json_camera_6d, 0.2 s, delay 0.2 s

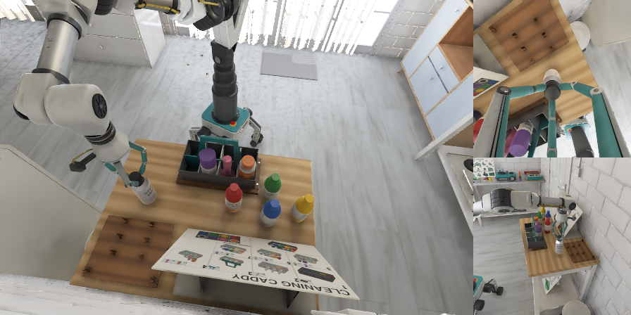R -303 58 673, -3 53 85, -38 -79 48, 30, tips 0 -20 198, 19 11 199, -19 11 199. Base. Camera 782, 3 -54 -84
{"arm": {"position": [-0.303, 0.058, 0.673], "rotation": [-0.925, 0.305, -0.225, -0.378, -0.789, 0.484], "gripper": 0.030, "thumb": [0.000, -0.020, 0.198], "index": [0.019, 0.011, 0.199], "middle": [-0.019, 0.011, 0.199]}, "base": [0.000, 0.000, 0.000]}

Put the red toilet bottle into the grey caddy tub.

{"arm": {"position": [-0.243, -0.017, 0.635], "rotation": [-0.925, 0.304, -0.226, -0.378, -0.791, 0.482], "gripper": 0.015, "thumb": [0.000, -0.002, 0.192], "index": [-0.007, -0.004, 0.189], "middle": [0.007, -0.004, 0.189]}, "base": [0.000, 0.000, 0.000]}
